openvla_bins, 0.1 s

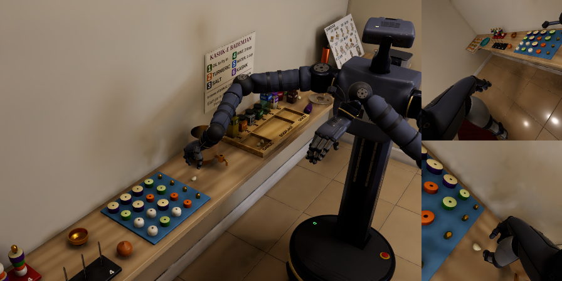R -71 102 1916, 4 80 60, -84 -30 46, 17, tips 15 25 124, 15 70 125, 7 44 74, -10 40 66, -22 39 60. L 370 38 1495, -1 85 53, 86 -27 44, 96, tips 15 12 123, 21 -106 124, 4 -106 125, -13 -107 122, -28 -104 102. Base. Camera 1192, 1 -85 -53

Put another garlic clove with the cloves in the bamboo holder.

128 133 131 128 128 128 44 128 128 128 128 128 128 128 128 128 128 128 128 128 128 128 128 128 128 128 128 128 255 128 128 128 128 128 128 128 128 128 128 128 128 128 128 128 128 128 128
